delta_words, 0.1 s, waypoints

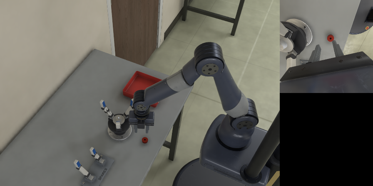R 5 1225 795, 0 100 0, 100 0 -7, 40. Camera 1315, 0 77 64, 100 0 0

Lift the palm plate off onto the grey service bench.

R left 31 up 31 away 16 cw 17
